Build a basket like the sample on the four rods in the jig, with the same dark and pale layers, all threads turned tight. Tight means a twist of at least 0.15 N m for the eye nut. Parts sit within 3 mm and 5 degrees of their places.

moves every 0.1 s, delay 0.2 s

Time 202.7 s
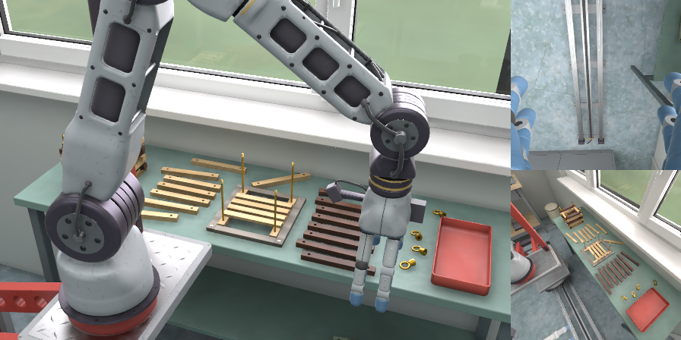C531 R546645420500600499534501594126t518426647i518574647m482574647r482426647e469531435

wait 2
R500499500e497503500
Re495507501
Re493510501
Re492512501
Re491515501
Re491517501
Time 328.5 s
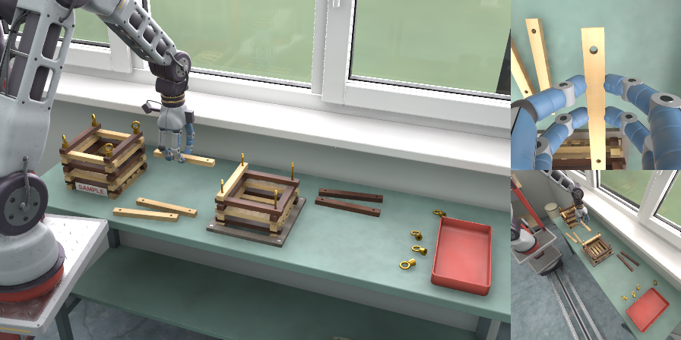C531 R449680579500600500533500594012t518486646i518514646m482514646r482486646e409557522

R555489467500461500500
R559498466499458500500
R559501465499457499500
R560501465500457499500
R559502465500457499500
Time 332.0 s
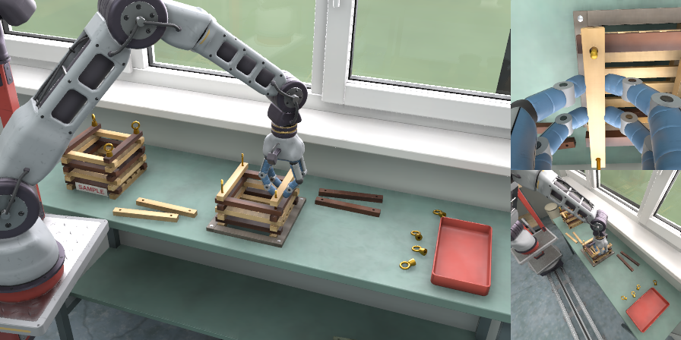C531 R516686540500600500406500535012t518486646i518514646m482514646r482486646e444570508

R500502500
Rt500517492i499476488m499476488r499524488
hold
Rt500516493i499477489m499477489r499523489
Rt500508496i500488495m500488495r500512495
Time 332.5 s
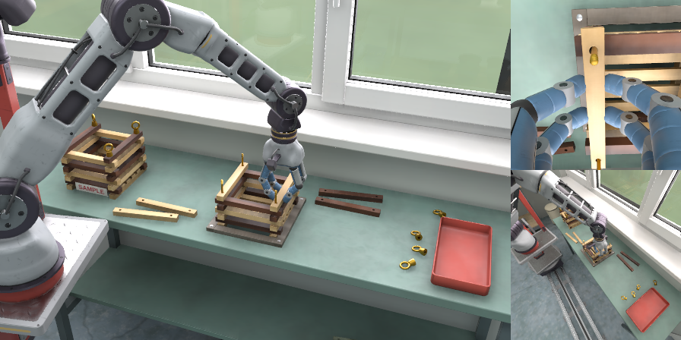C531 R516688540500600501406500535012t518486646i518514646m482514646r482486646e445571508

Rt500501500i500499500m500499500r500501500
Rt500499500i500501500m500501500r500499500
hold
Rt500499500i500500499
Ri500500499m500501500r500499500
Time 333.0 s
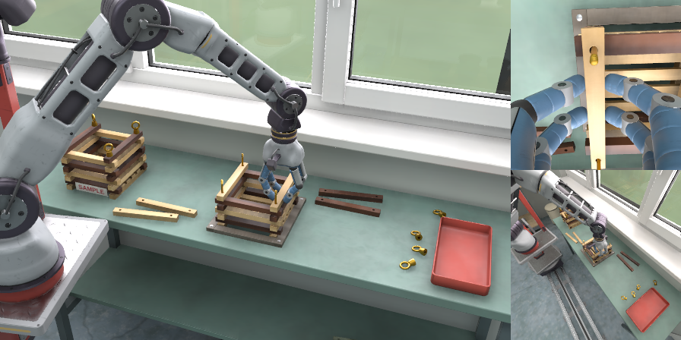C531 R516688540500600501406500535016t518484646i518516646m482516646r482484646e445571508

Rt500497500i500503500m500503500r500497500
Ri500503500m500503500r500497500
hold
Ri500502500m500502500r500498500
R500495500t500499500i500502500r500498500
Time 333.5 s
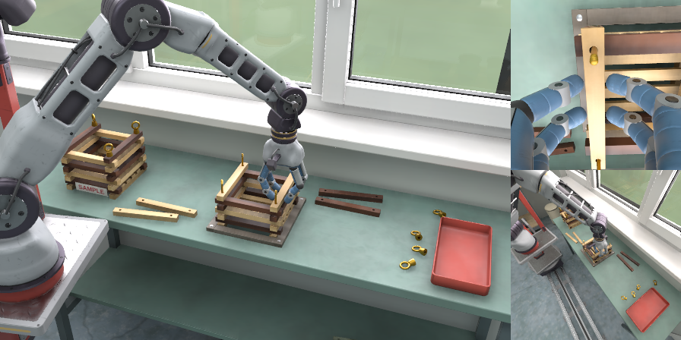C531 R516688540500600500406500535021t518481646i518518646m482519646r482482646e446571508

R500486500
R494472501500503500500m500501500
R484459504500509500500t500499500
R468460508500517500500
R452473512500525500500
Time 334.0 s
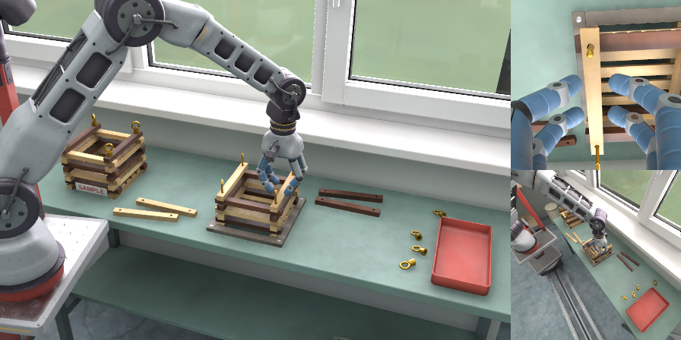C531 R514681540500600500407500538025t518480646i518520646m482520646r482479646e443569508

R442489514500530501500
R437498515500533501500
R437506515500534501500
R437512515500535501500
R439518515500535501500
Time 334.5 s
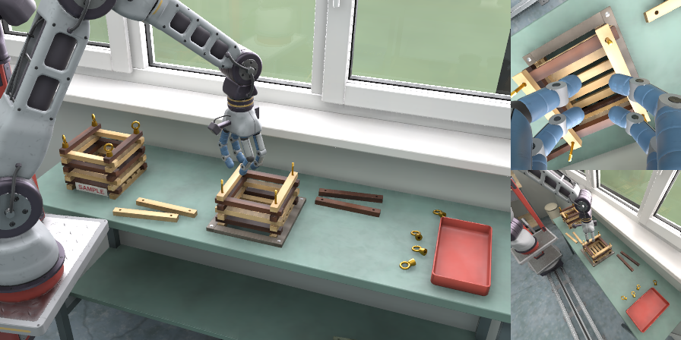C531 R489672547501600500435501576025t518479646i518520646m482521646r482479646e424556506

R440522515500534501500
R441525514500534501500
R441526514500534501500
R444528513500533501500
R448530512501531501500
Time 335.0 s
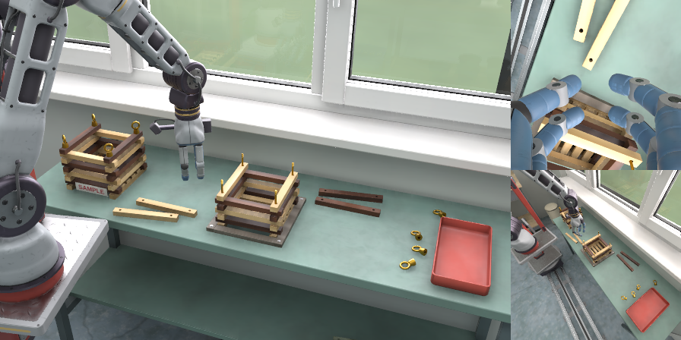C531 R458682554501600499489501599025t518479646i518520646m482521646r482479646e411552508

R460530509501524501500
R477527505500513501500
R492520502500505501500
hold
hold
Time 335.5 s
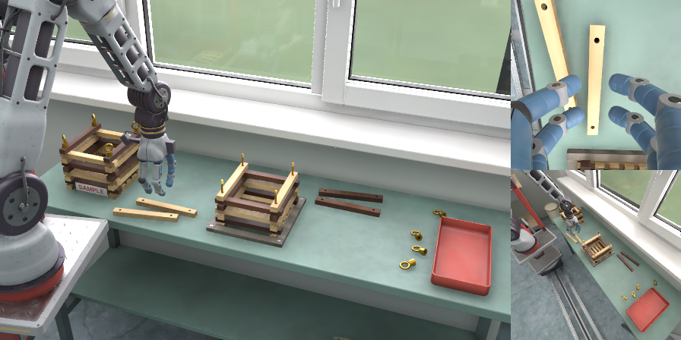C531 R438696559500600499528501596025t518479646i518520646m482521646r482479646e407554517

hold
R500500500
R500502500500501500500
R500510500500503500500
R500518500500506500500
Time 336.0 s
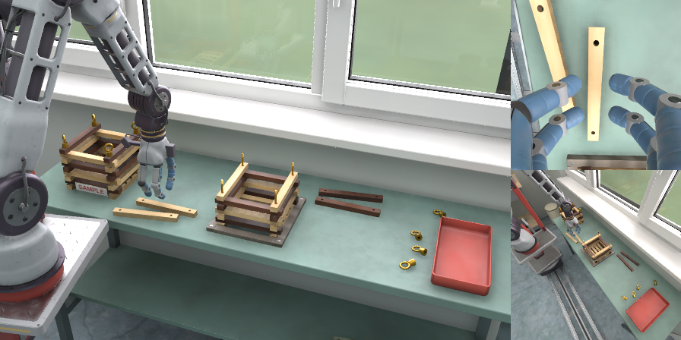C531 R438698559500600500529500596025t518479646i518520646m482521646r482479646e408555519

R500521500
R500518500
R500514500
R500511500
R499508500
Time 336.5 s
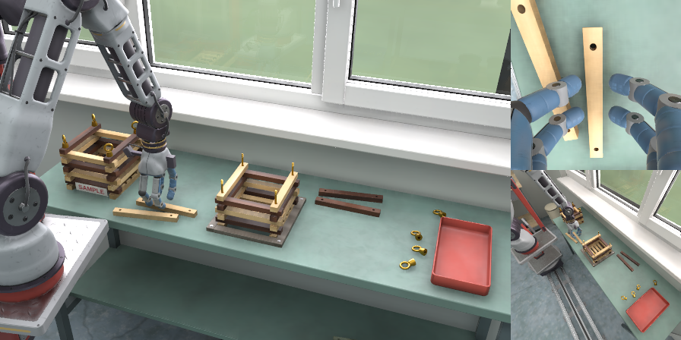C531 R438706559500600499534501594025t518479646i518520646m482521646r482479646e412559524

R500506500
R500503500
hold
hold
Rt500501500m500499500r500500501
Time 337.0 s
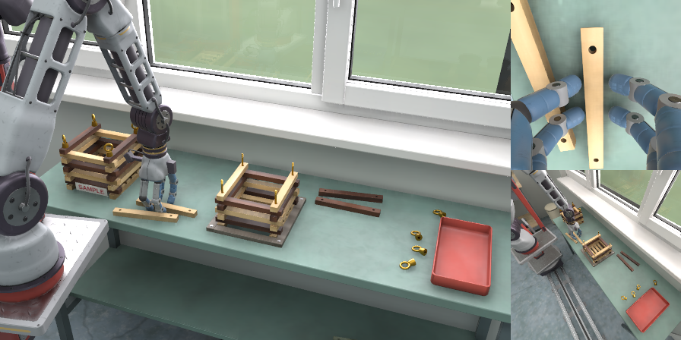C531 R438709559500600500534501594025t518479646i518520646m482521646r482480646e414561527

Rt500504500i500496500m500496500r500504500
hold
Rt500504500m500496500r500505500
Rt500504500i500496500m500496500r500504500
Rt500505499i500493498m500492498r500508498
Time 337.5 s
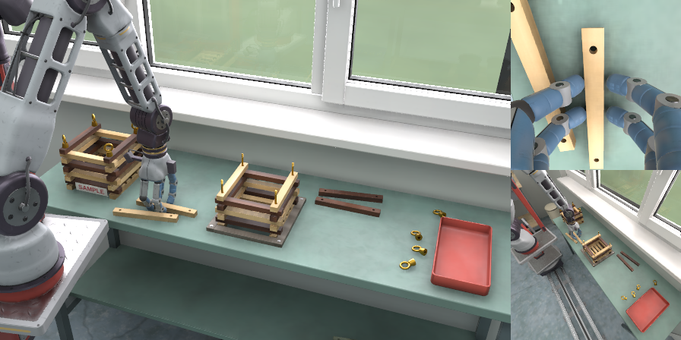C531 R438709559500600500534500594019t518482646i518517646m482517646r482482646e414561527

Rt500517492i500476489m500475488r500525488
Rt500526485i500463478m500463477r500537477
Rt500523487i500468481m500467480r500533480
R500499500t500520490i500470484m500470484r500530483
R500497500i500471484m500471484r500529484
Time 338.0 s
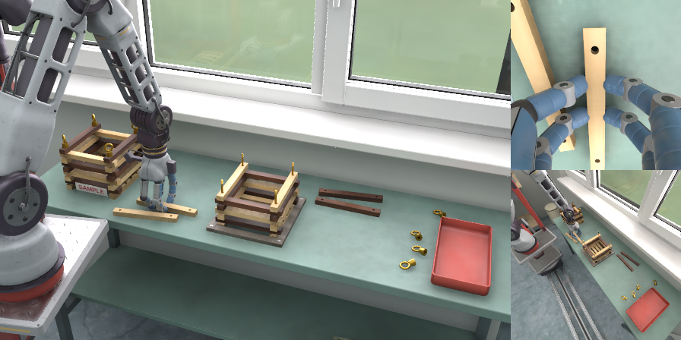C531 R438709559500600500534500594012t518487645i518514645m482514645r482486645e414561527

R500490500
R500481500t500519491i500471485
R500464500r500528485
R501450500i500472485m500471485
R506441498m500472485
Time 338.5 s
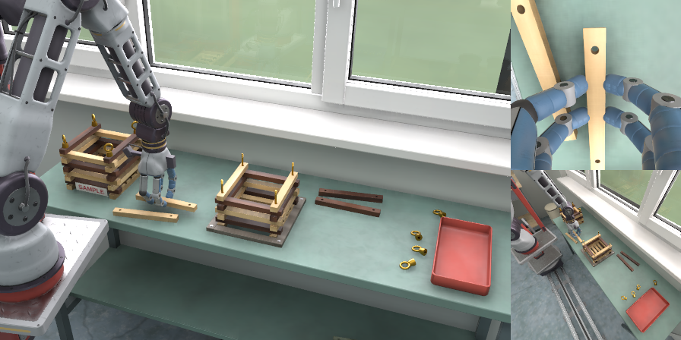C531 R438704559500600500534500594012t518486645i518514645m482514645r482486645e412559524

R515442496
R531452490500500500500
R546467485
R557483482
R561492481t500518491i500473486m500473486r500527486
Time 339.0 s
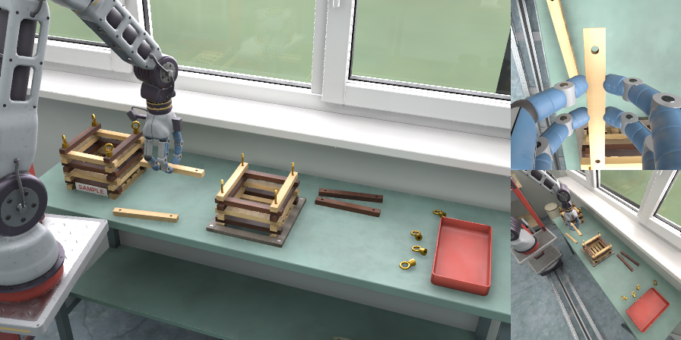C531 R446677556500600500534500594012t518486645i518514645m482514645r482486645e402549506

R562497480
R561498479
R560499480
R556499482
R543499486
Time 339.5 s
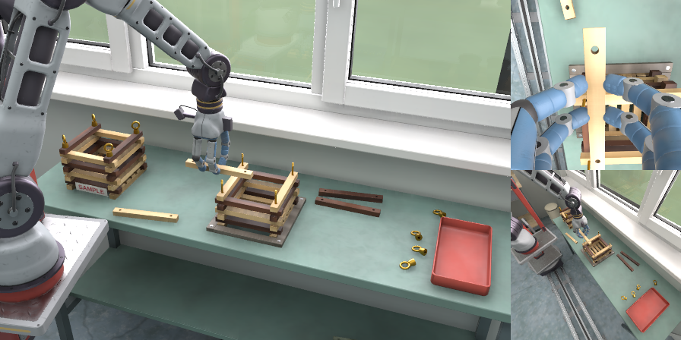C531 R477673546499600500534500594012t518486645i518514645m482514645r482486645e414552504

R529499491
R515500495500499499500
hold
R500500500
hold
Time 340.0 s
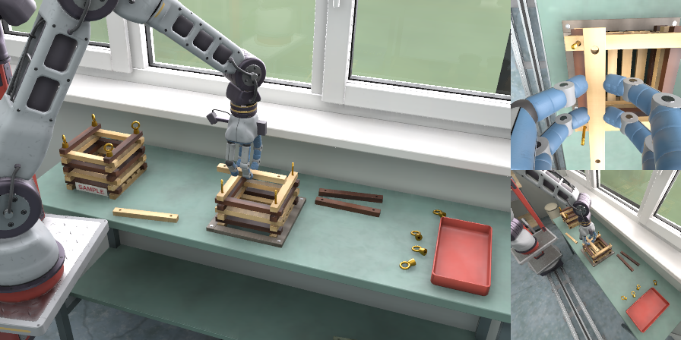C531 R493673541500600500534500594012t518486645i518514645m482514645r482486645e425556504

hold
R497501493
R495502487
R495502486
R497502490
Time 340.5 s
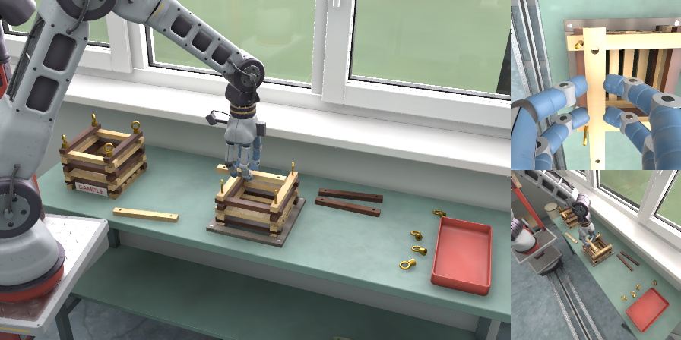C531 R492673539500600500534500594012t518486645i518514645m482514645r482486645e425556503

R498504495
R500506498
R500508500
R500508500
hold
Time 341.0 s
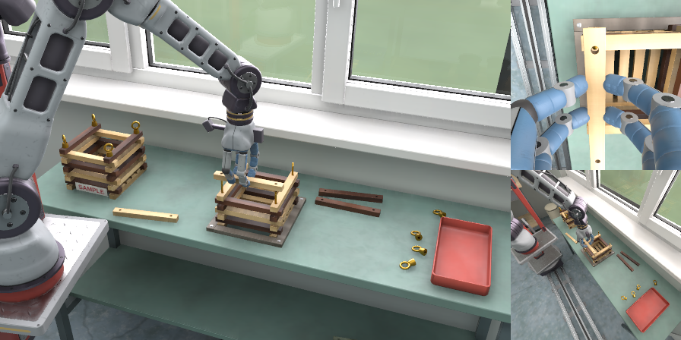C531 R491675536500600500534500594012t518486645i518514645m482514645r482486645e424555502

R500502500
hold
hold
R500509500
R500518500
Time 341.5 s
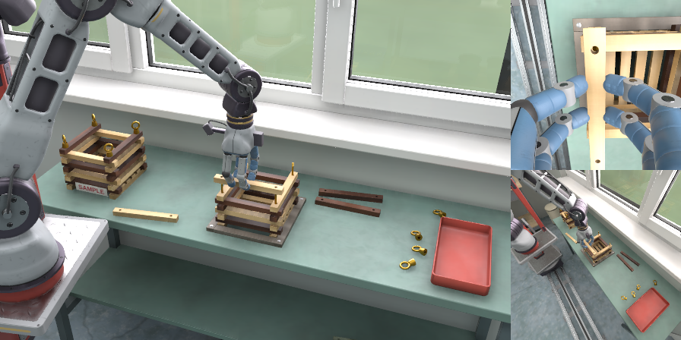C531 R491677536500600500534500594012t518486645i518514645m482514645r482486645e425556502

R500521500
R500516500
R500509500
hold
hold
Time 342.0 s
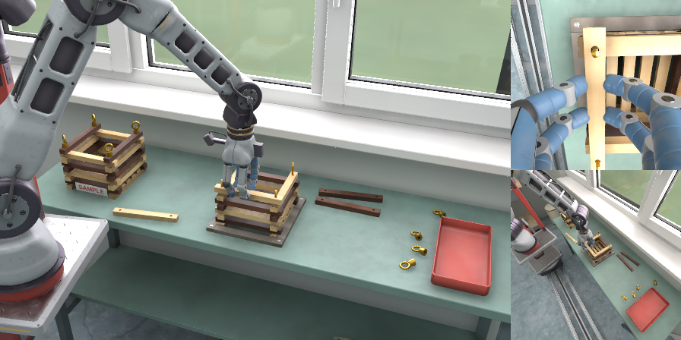C531 R491684536500600500534500594012t518486645i518514645m482514645r482486645e429558504

Rt500514494i500478490m500478490r500521491
Rt500505498i500492497m500492497r500507497
Rt500499500i500500501m500500501r500500501
Ri500501500m500501500r500500499
Rr500500499
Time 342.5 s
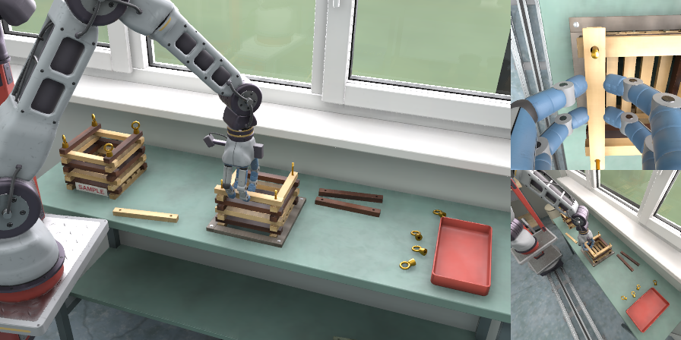C531 R491685536500600500534500594013t518485646i518515645m482514646r482485646e429559504

Rt500500499i500501499m500501499r500500499
Rt500498500i500502500m500502500r500498500
Rt500497500i500502500m500502500r500498500
Rt500498500
Rt500498500i500502500m500502500r500498500
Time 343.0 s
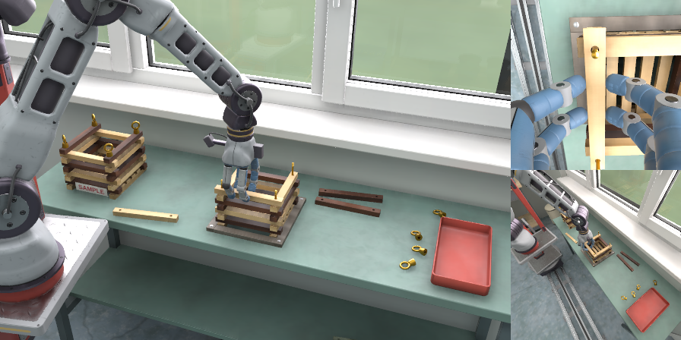C531 R491685536500600500534500594018t518483645i518517646m482517646r482483646e429559504

R500498500t500498501r500498501
R499489500i500502501m500502501r500498501
R497479501500504500500r500498501
R486471503500524500500t500499500
R472469506500545500500i500501500m500501500
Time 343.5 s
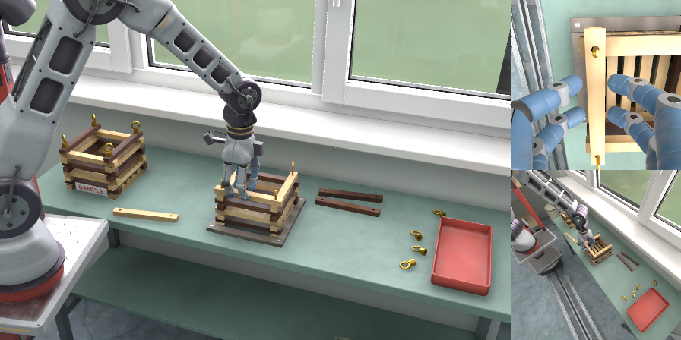C531 R491682536500600500534500594024t518480646i518520646m482520646r482480646e428558504

R458478508500557500500
R451491510500558501500
R449503510500557501500
R449510510500556501500
R450517510500556501500
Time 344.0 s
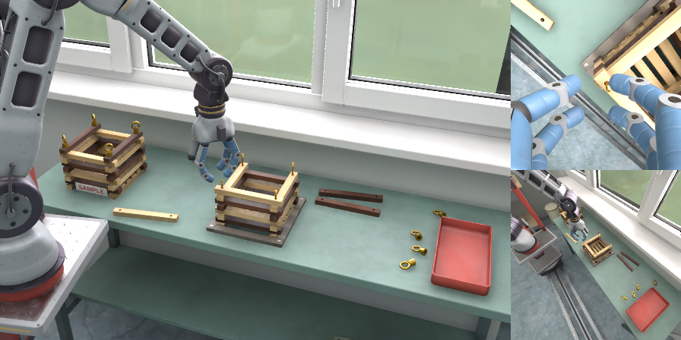C531 R473672539500600500592500540026t518479646i518521646m482521647r482480647e413550500

R451521510500556501500
R454524509500556501500
R457527508501555501500
R460528508501556501500
R463528507500557500500
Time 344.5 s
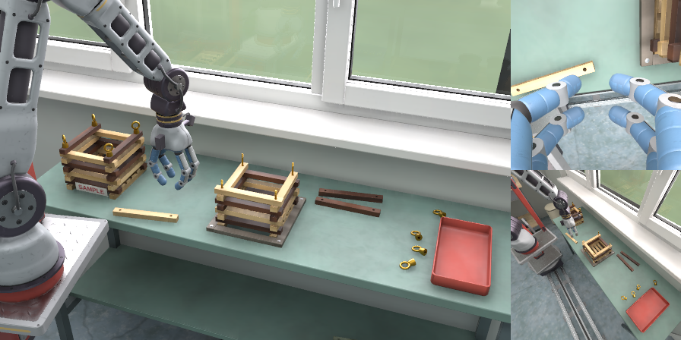C531 R449682544500600499585500447026t518479646i518521646m482521647r482480647e404548502

R470528506500558500500
R481526503500559501500
R491521501501554501500
R498512500500533500500
R499504500500512500500
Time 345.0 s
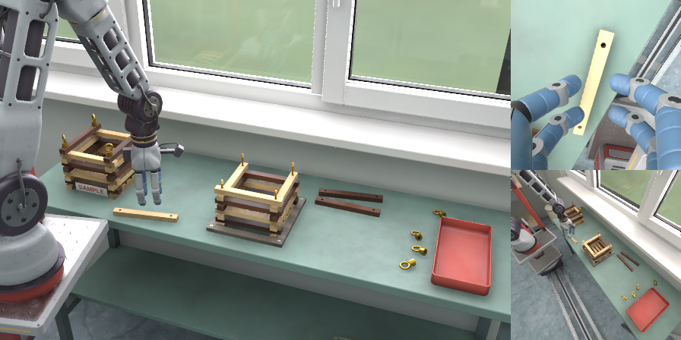C531 R434696547499600500501500400026t518479646i518521646m482521647r482480647e405551510

hold
hold
R501509502
R501518503
R501522502500500500500
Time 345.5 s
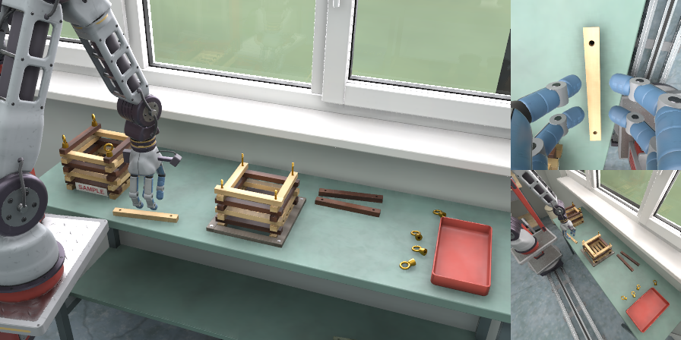C531 R434698547500600500482500402026t518479646i518521646m482521647r482480647e406552512

R500518501
R500514500
R499511500
R500508500
R500506500
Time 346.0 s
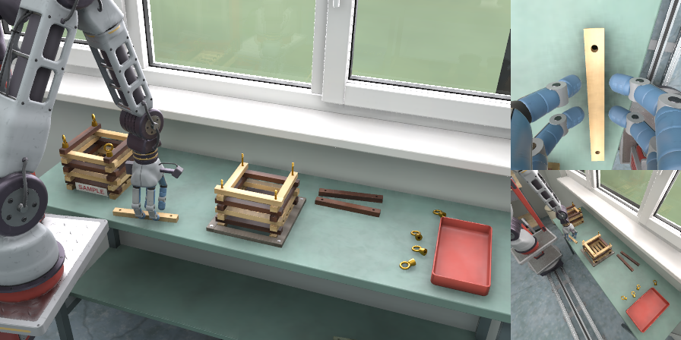C531 R434707548500600500482500402026t518479646i518521646m482521647r482480647e412556520

R500503500
hold
hold
hold
Rt500503500i500497500m500496500r500504500
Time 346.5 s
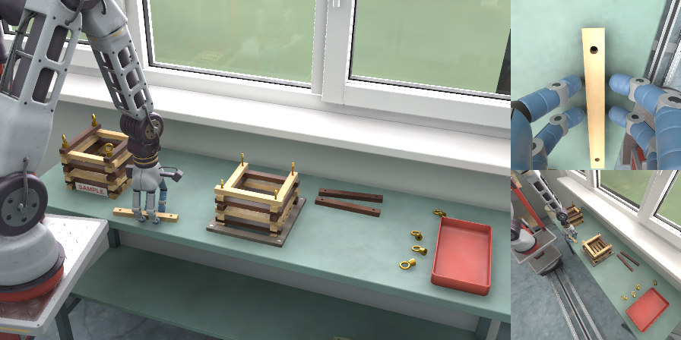C531 R434709548500600500482500402026t518479646i518521646m482521647r482480647e413558522

Rt500504500i500495500m500495500r500505500
Rt500504500m500495500r500505500
Rt500504500i500495500m500495500r500504500
Rt500503499i500495498m500495498r500506498
Rt500511495i500483493m500483492r500518492
